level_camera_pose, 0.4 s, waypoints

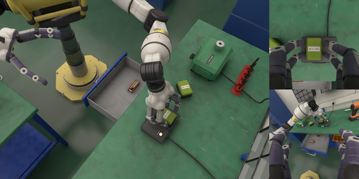R -375 802 588, 93 37 -8, -22 34 -92, 202, tips 29 -117 235, 29 116 235, -29 116 235, -29 -116 235. L 201 1066 414, 31 92 -22, -58 0 -81, 81, tips 29 53 235, 29 -54 234, -29 -54 234, -29 54 234. Camera 1327, 2 88 47, 100 -3 0
R406701397593537492478534408202t500500500i500500500m500500500r500500500 L550766354531592478442500419081t500500500i500500500m500500500r500500500

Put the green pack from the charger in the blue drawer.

R406700397 L550767354531592478442500419066t500492500i500508500m500508500r500492500
